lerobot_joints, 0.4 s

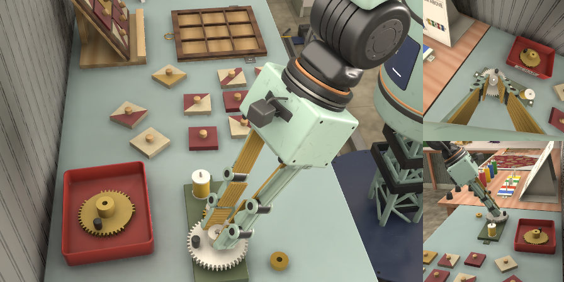R joints -43 44 136 22 -31 1, 576 418 66, 48 18 -86, 34 -94 0, 26. Torso joints 145. Camera 650 848 673, -9 -70 -70, -99 12 1
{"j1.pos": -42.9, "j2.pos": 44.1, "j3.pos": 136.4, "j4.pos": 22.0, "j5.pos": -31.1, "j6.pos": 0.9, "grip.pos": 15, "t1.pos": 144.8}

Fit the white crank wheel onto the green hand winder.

{"j1.pos": -42.9, "j2.pos": 45.2, "j3.pos": 136.3, "j4.pos": 21.6, "j5.pos": -31.8, "j6.pos": 1.5, "grip.pos": 11, "t1.pos": 144.8}
